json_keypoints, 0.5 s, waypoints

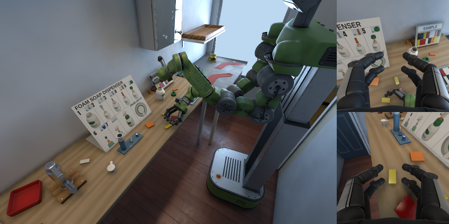R 548 261 47, 38 76 -53, 89 -45 0, 41, tips 18 -28 147, 18 29 147, -18 28 146, -18 -28 147. L 657 194 286, 70 -32 -64, -42 -91 0, 42, tips 18 29 147, 18 -29 147, -18 -28 147, -18 29 146. Base. Camera 253 918 712, 32 -70 -63, -91 -40 -2
{"right": {"points": [502.5, 169.7, 110.8, 521.3, 274.4, 47.4, 575.6, 246.7, 47.2], "thumb": [18.4, -28.5, 146.6], "index": [18.4, 28.5, 146.6], "middle": [-18.4, 28.3, 146.4], "ring": [-18.4, -28.3, 146.5]}, "left": {"points": [573.4, 232.5, 363.3, 644.2, 166.3, 286.2, 669.9, 222.4, 286.3], "thumb": [18.4, 29.0, 146.7], "index": [18.4, -28.7, 146.6], "middle": [-18.4, -28.5, 146.6], "ring": [-18.4, 28.7, 146.4]}, "base": [0.0, 0.0, 0.000]}

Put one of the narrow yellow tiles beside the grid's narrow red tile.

{"right": {"points": [505.2, 178.7, 89.4, 534.8, 277.9, 25.9, 567.5, 261.3, 25.8], "thumb": [18.4, -15.2, 145.2], "index": [18.4, 13.9, 144.7], "middle": [-18.4, 14.7, 144.5], "ring": [-18.4, -13.7, 144.7]}, "left": {"points": [573.8, 232.8, 363.0, 644.7, 166.8, 285.9, 670.2, 222.4, 286.0], "index": [18.4, -28.5, 147.0], "middle": [-18.4, -28.0, 146.3], "ring": [-18.4, 28.1, 146.2]}, "base": [-0.1, -0.1, 0.000]}
